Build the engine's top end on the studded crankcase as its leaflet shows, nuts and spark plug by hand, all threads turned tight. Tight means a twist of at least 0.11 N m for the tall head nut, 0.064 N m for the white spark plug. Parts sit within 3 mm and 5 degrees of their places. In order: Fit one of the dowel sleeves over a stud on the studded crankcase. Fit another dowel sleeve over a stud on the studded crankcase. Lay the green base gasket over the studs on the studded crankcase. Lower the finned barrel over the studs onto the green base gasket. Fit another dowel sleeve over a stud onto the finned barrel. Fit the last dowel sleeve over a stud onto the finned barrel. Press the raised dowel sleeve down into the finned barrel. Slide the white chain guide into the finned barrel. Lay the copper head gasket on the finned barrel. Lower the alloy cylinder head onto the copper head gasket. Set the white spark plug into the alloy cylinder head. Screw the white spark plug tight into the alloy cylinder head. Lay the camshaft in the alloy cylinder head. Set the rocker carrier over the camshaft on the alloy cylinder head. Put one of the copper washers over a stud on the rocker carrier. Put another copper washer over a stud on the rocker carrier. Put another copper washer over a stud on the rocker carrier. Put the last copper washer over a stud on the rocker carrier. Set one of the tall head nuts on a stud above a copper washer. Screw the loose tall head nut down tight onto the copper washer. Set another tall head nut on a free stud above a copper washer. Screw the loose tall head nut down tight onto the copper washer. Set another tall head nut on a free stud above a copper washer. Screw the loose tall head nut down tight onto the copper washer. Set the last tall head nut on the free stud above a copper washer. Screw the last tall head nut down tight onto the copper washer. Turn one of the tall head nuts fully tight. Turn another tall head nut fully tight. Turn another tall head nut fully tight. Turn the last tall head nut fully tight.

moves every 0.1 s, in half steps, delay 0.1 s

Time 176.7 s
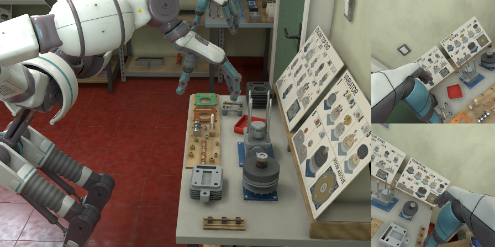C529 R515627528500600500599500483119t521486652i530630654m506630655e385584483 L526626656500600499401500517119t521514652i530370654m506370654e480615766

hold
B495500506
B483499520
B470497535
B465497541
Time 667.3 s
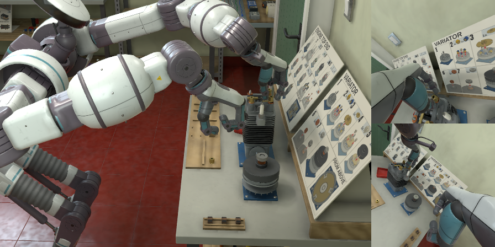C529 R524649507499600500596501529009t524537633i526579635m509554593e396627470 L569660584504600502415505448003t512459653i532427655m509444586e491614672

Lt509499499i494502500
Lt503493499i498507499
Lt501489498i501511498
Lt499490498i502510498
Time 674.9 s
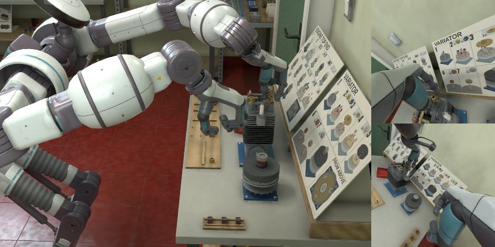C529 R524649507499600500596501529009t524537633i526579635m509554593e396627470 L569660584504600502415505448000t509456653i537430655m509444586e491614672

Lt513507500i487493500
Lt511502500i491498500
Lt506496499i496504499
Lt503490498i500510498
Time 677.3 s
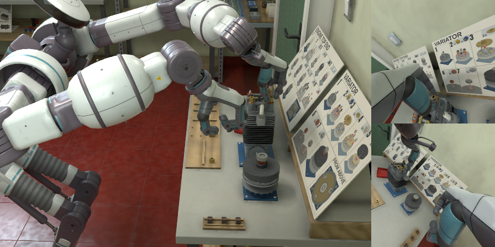C529 R524649507499600500596501529009t524537633i526579635m509554593e396627470 L569660584504600502415505448006t523461653i524426655m509444586e491614672

Lt499490498i501510498
Lt498491498
L500502500t497490498i502510498
Lt497490497i504510497
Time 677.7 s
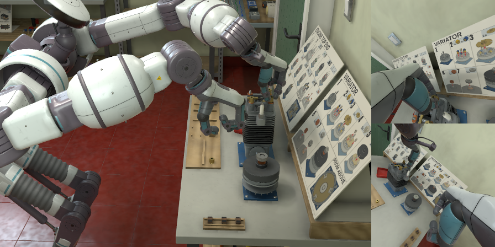C529 R524649507499600500596501529009t524537633i526579635m509554593e396627470 L569660584505600502415505448002t521459653i524428655m509444586e491614672

Lt497489498i505510497
Lt497488498i505511497
Lt497487498i503511497
Lt498487498i502511497
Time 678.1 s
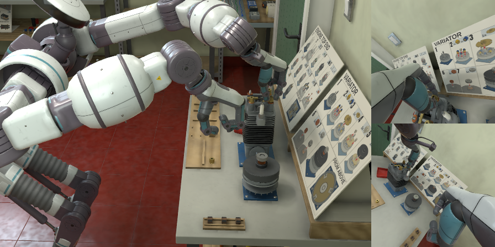C529 R524649507499600500596501529009t524537633i526579635m509554593e396627470 L569660584504600502415505448000t516457654i531430655m509444586e491614672

Lt500487498i501511497
Lt497496499i503502500
Lt496499499i504499500
Lt496500499i504497500
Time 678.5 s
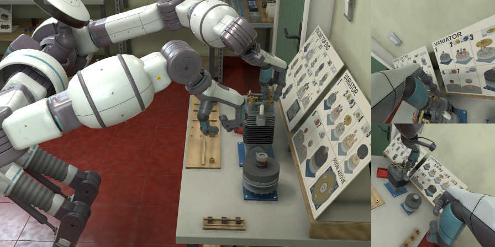C529 R524649507499600500596501529009t524537633i526579635m509554593e396627470 L569660584504600502415505448000t510454653i535434655m509444586e491614672

Lt499503500i501495500
Lt506507500i496493500
Lt512508500i489492500
Lt514506500i487494500
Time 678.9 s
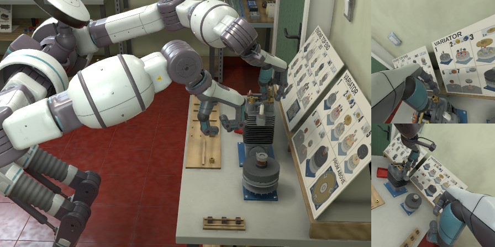C529 R524649507499600500596501529009t524537633i526579635m509554593e396627470 L569660584504600502415505448002t511458653i535428655m509444586e491614672

Lt510501500i491499500
Lt505495499i497506499
Lt502490498i501511498
Lt501489498i501511498
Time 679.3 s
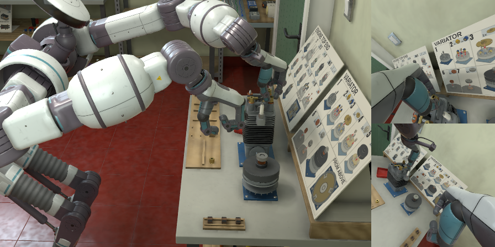C529 R524649507499600500596501529009t524537633i526579635m509554593e396627470 L569660584504600502415505448004t523460653i524427655m509444586e491614672

Lt499490498
Lt498491498i502509497
Lt497490498i503510497
Lt497489498i505510497
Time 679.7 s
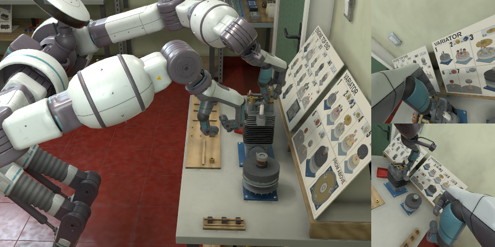C529 R524649507499600500596501529009t524537633i526579635m509554593e396627470 L569660584504600502415505448002t521459653i524428655m509444586e491614672

Lt497488498i505510498
Lt497488498i504511498
Lt498487498i503511497
Li502511497
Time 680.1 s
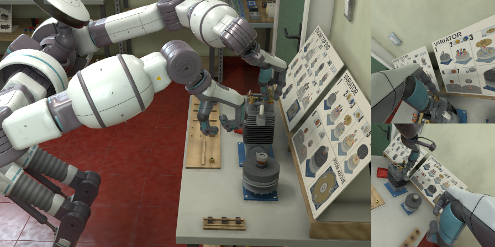C529 R524648507499600500596501529009t524537633i526579635m509554593e396627470 L569660584504600502415505448000t515457654i531431656m509444586e491614672

Lt501487498i500510497
Lt496497499i503500500
Lt495500499i505498500
Lt497502500i503496500
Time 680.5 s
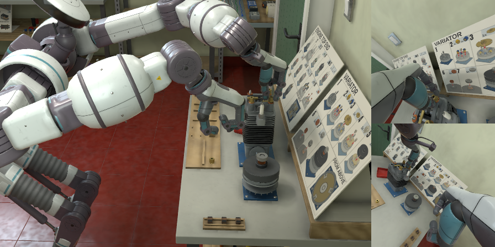C529 R524649507499600500596501529009t524537633i526579635m509554593e396627470 L569660584504600502415505448000t508454653i536433655m509444586e491614672

Lt503505500i498494500
Lt509508500i491492500
Lt514507500i488493500
Lt512504500i490497500
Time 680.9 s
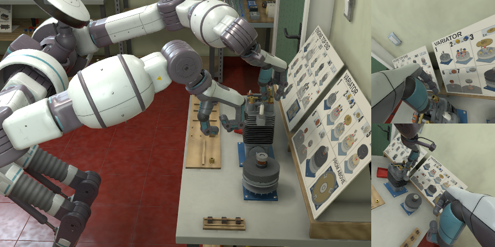C529 R524649507499600500596501529009t524537633i526579635m509554593e396627470 L569660584504600502415505448004t513460653i532426655m509444586e491614672

Lt508497499i495503499
Lt503492498i499509498
Lt502489498i501511498
Lt499490498i501510498
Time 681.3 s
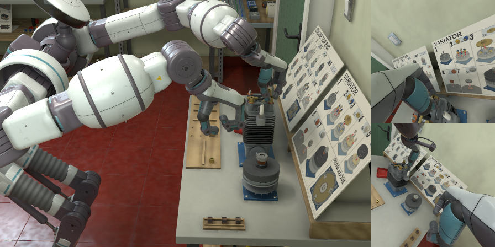C529 R524649507499600500596501529009t524537633i526579635m509554593e396627470 L569660584504600502415505448003t523459653i524427655m509444586e491614672

Lt498491498i502509498
Lt497490498i503510498
Lt497490498i504510497
Lt497489498i504510497
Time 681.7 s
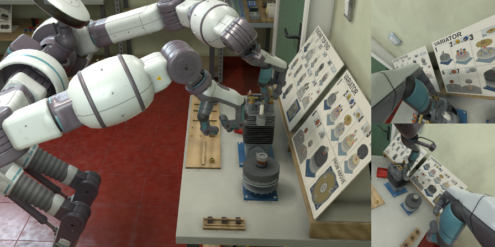C529 R524649507499600500596501529009t524537633i526579635m509554593e396627470 L569660584505600502415505448002t520458653i527429656m509444586e491614672

Lt497488498i504511497
Lt498487498i504511497
Lt499487498
Lt501487498i501511497
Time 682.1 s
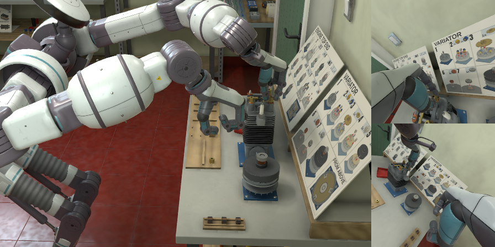C529 R524649507499600500596501529009t524537633i526579635m509554593e396627470 L569660584504600502415505448000t514456654i533432655m509444586e491614672

Lt496496499i502501500
Lt495499499i504499500
Li504497500
Lt501504500i501495500
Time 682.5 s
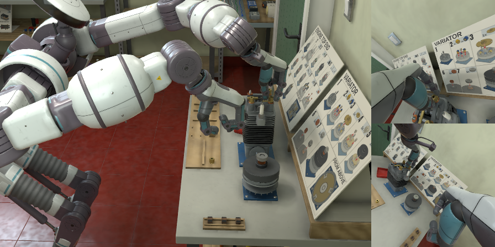C529 R524649507499600500596501529009t524537633i526579635m509554593e396627470 L569660584504600502415505448000t507454653i537433655m509444586e491614672

Lt507507500i494492500
Lt512508500i488492500
Lt513506500i488495500
Lt509500500i492501500
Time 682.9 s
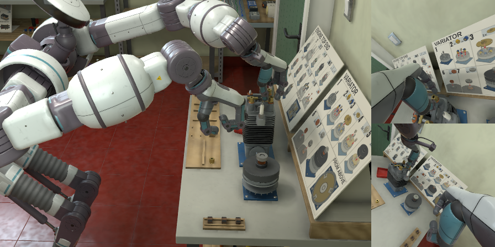C529 R524649507499600500596501529009t524537633i526579635m509554593e396627470 L569660584504600502415505448007t516461653i529424655m509444586e491614672

Lt505494499i498507499
Lt502489498i501511498
Lt499490498i501511498
Li501510498
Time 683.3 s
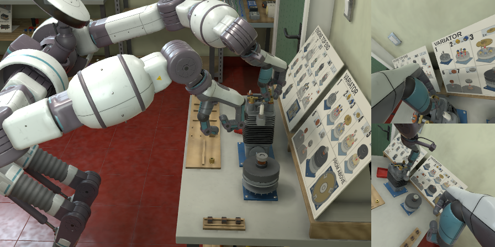C529 R524649507499600500596501529009t524537633i526579635m509554593e396627470 L569660584504600502415505448003t523459653i524428655m509444586e491614672

Lt498490498i503509497
Lt498490498i504510497
Lt497489498i505510497
Lt497488498i504510497
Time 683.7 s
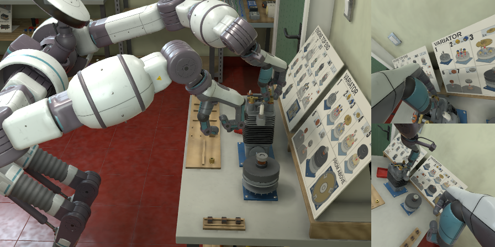C529 R524649507499600500596501529009t524537633i526579635m509554593e396627470 L569660584504600502415505448001t519458653i528429655m509444586e491614672

Lt497487498i503511497
Li502511497
Lt500487498i501511498
Lt497495499i503503500
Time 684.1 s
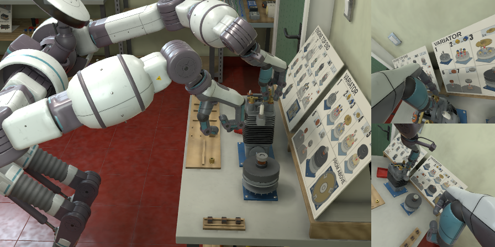C529 R524649507499600500596501529009t524537633i526579635m509554593e396627470 L569660584504600502415505448000t513456654i533432655m509444586e491614672

Lt496498499i504500499
Lt496500499i505498499
Lt498502500i502496500
Lt504506500i496493501
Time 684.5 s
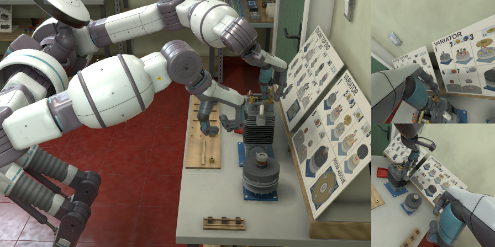C529 R524649507499600500596501529009t524537633i526579635m509554593e396627470 L569660584504600502415505448000t507455653i538432655m509444586e491614672

Lt511508500i490492500
Lt514507500i487494500
Lt511502500i491498500
Lt506496499i496504499
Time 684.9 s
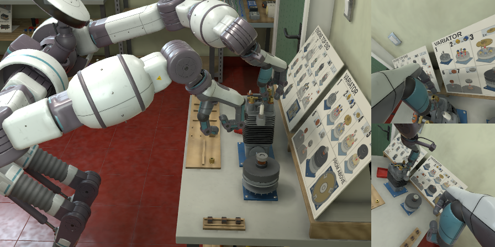C529 R524649507499600500596501529009t524537633i526579635m509554593e396627470 L569660584504600502415505448008t520462653i526424655m509444586e491614672

Lt503491498i500510498
Lt501489498i501511498
Lt499490498
Lt498490498i502510497
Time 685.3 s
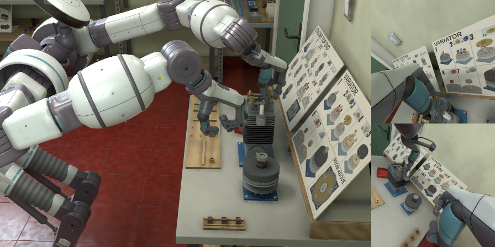C529 R524649507499600500596501529009t524537633i526579635m509554593e396627470 L569660584504600502415505448003t523459653i524428655m509444586e491614672

L500502500t497490498i503510497
Lt497489498i505510497
Lt497488498
Lt497488498i504511497
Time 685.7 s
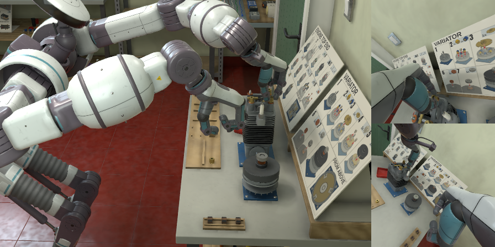C529 R524649507499600500596501529009t524537633i526579635m509554593e396627470 L569660584504600502415505448001t518458653i528429655m509444586e491614672

Lt498487498i503511497
Li502512498
Lt501488498
Lt497497499i503501500
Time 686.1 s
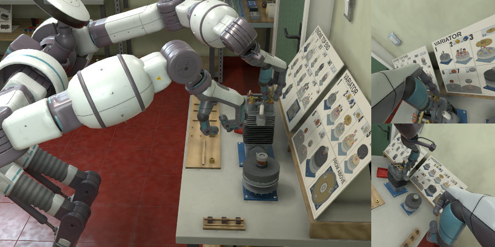C529 R524649507499600500596501529009t524537633i526579635m509554593e396627470 L569660584504600502415505448000t512455654i534433656m509444586e491614672

Lt495499499i505498499
Lt496500499i504497499
Lt501504500i499494500
Lt508507500i492492500
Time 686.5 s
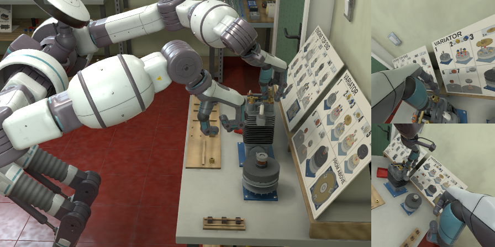C529 R524649507499600500596501529009t524537633i526579635m509554593e396627470 L569660584504600502415505448000t507455653i537431655m509444586e491614672

Lt514508500i488493500
Lt513505500i489496500
Lt508499500i494502500
Lt504493499i499507499
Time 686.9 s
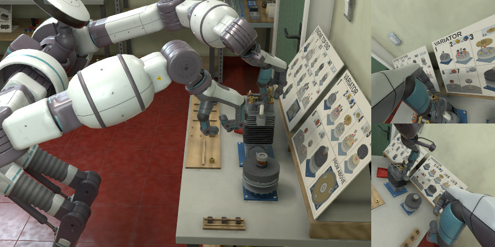C529 R524649507499600500596501529009t524537633i526579635m509554593e396627470 L569660584504600502415505448007t522462653i524425655m509444586e491614672

Lt502489498i501511498
Lt499490498i501510498
hold
Lt498490497i503510497
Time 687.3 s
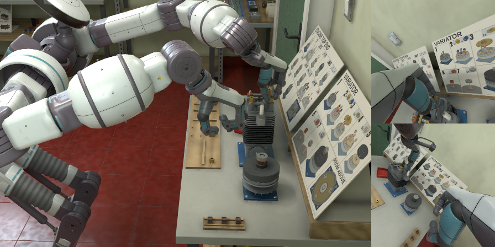C529 R524649507499600500596501529009t524537633i526579635m509554593e396627470 L569660584504600502415505448003t522459653i524428655m509444586e491614672

Lt497490498i504510497
Lt497489498i505510497
Lt497488498i504510497
Lt498487498i504511497
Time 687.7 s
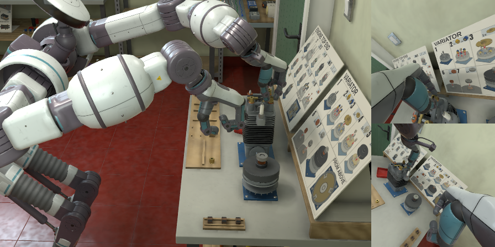C529 R524649507499600500596501529009t524537633i526579635m509554593e396627470 L569660584504600502415505448001t518458653i529429655m509444586e491614672

Lt499487498
Lt500487498i501511498
Lt497496499i502502500
Lt495498499i504499500
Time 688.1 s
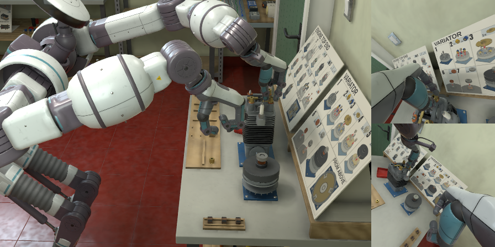C529 R524648507499600500596501529009t524537633i526579635m509554593e396627470 L569660584504600502415505448000t511454654i534434656m509444586e491614672

Lt496500499i505498499
Lt499503500i501496500
Lt505506500i495493500
Lt512508500i489492500
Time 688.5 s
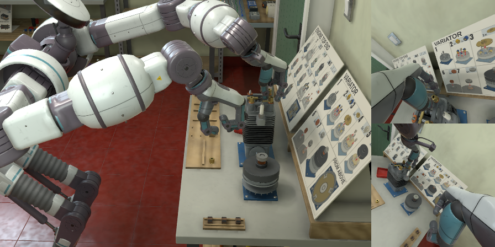C529 R524649507499600500596501529009t524537633i526579635m509554593e396627470 L569660584504600502415505448000t508456653i537431655m509444586e491614672

Lt514506500i488494500
Lt511501500i492499500
Lt505495499i496505499
Lt502490498i500510498
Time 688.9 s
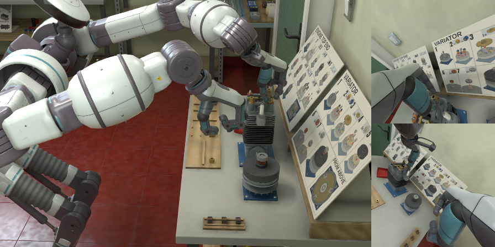C529 R524649507499600500596501529009t524537633i526579635m509554593e396627470 L569660584504600502415505448007t523461653i524425655m509444586e491614672

Lt501489498i501511498
Lt499490498
Lt498491498i503510498
Lt497490497
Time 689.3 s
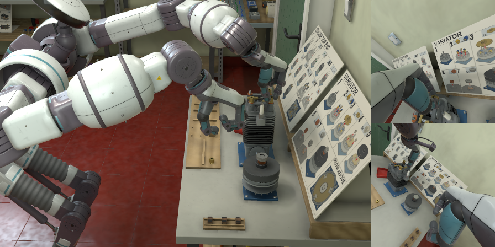C529 R524649507499600500596501529009t524537633i526579635m509554593e396627470 L569660584504600502415505448003t522459653i524428655m509444586e491614672

Lt496489498i504510497
Lt497488498i504510497
Lt497487498i504511497
Lt498487498i503511497
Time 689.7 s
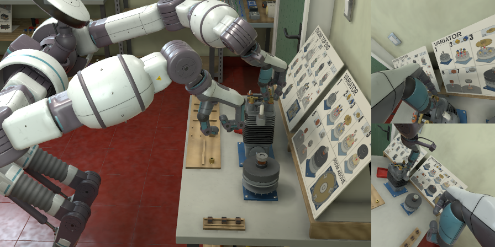C529 R524649507499600500596501529009t524537633i526579635m509554593e396627470 L569660584504600502415505448000t516457654i530430655m509444586e491614672

Lt500487498i502511497
hold
Lt497497499i504501500
Lt495499499i505498500
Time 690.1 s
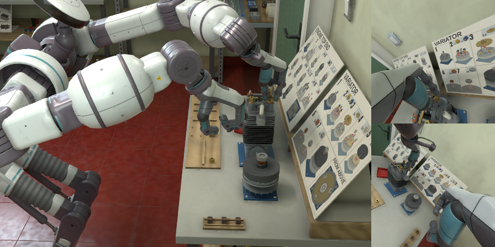C529 R524649507499600500596501529009t524537633i526579635m509554593e396627470 L569660584504600502415505448000t511454654i534434655m509444586e491614672

L502502500t496501499i503497500
Lt502505500i498493500
Lt509508500i491492500
Lt514508500i487493500
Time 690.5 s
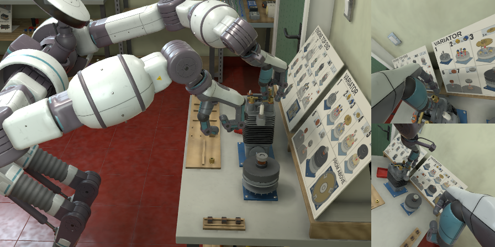C529 R524649507499600500596501529009t524537633i526579635m509554593e396627470 L569660584504600502415505448002t511458653i534427655m509444586e491614672

Lt512504500i489497500
Lt508497499i495503499
Lt503491499i499509499
Lt501488498i501511498
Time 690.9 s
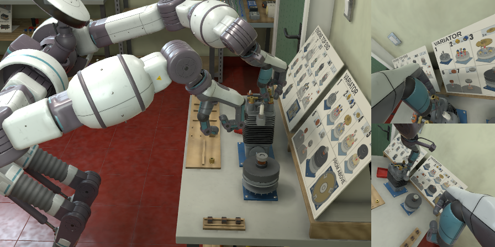C529 R524649507499600500596501529009t524537633i526579635m509554593e396627470 L569660584504600502415505448004t523460653i524427655m509444586e491614672

Lt499490498i502510498
Lt498491498
Lt497491498i503510497
Lt497490498i504510497
